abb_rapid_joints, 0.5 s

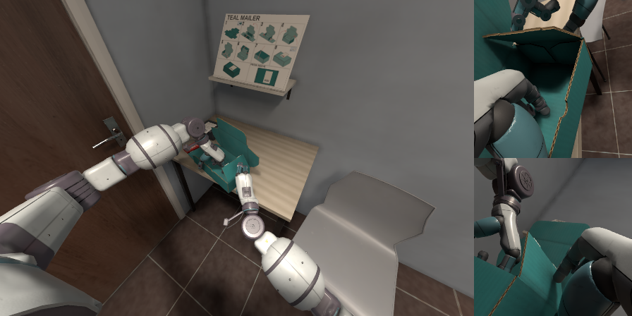R joints 41 19 -58 105 -78 -39 92, 668 151 866, 86 31 -40, 36 19 91, 43, tips 26 13 154, 21 99 154, 9 54 92. L joints 65 50 -44 92 78 -79 -47, 692 315 816, -5 23 -97, -26 94 24, 68, tips 22 2 153, 21 -118 154, 9 -54 93. Torso joints 462. Base. Head 18 44. Camera 198 23 1426, 69 22 -69, 30 -95 0
T_ROB_R: MoveAbsJ [41.5,18.6,-58.5,104.8,-77.8,-38.5,91.8], vmax, fine, tool0;
T_ROB_R: g_MoveTo 42.8;
T_ROB_R: Set_thumb [25.5,13.3,153.9];
T_ROB_R: Set_index [20.9,98.7,154.3];
T_ROB_R: Set_middle [8.9,54.4,92.4];
T_ROB_L: MoveAbsJ [65.3,50.0,-43.5,92.5,77.5,-79.0,-47.3], vmax, fine, tool0;
T_ROB_L: g_MoveTo 67.5;
T_ROB_L: Set_thumb [21.6,1.8,153.2];
T_ROB_L: Set_index [21.2,-118.1,154.0];
T_ROB_L: Set_middle [8.6,-54.1,93.0];
Set_torso [462.4];
Set_base [0.0,0.0,0.0];
Set_head [17.5,43.8];

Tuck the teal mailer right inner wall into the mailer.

T_ROB_R: MoveAbsJ [51.5,23.9,-64.2,108.1,-48.0,-33.8,68.9], vmax, fine, tool0;
T_ROB_R: g_MoveTo 1.9;
T_ROB_R: Set_thumb [23.0,39.7,149.8];
T_ROB_R: Set_index [24.0,77.0,151.7];
T_ROB_R: Set_middle [8.9,54.3,85.9];
T_ROB_L: MoveAbsJ [66.2,48.7,-46.1,91.2,74.0,-80.6,-46.1], vmax, fine, tool0;
T_ROB_L: g_MoveTo 74.0;
T_ROB_L: Set_thumb [21.8,1.8,153.2];
T_ROB_L: Set_index [23.3,-131.3,152.0];
T_ROB_L: Set_middle [8.6,-54.2,93.2];
Set_torso [461.2];
Set_base [0.0,-0.1,0.0];
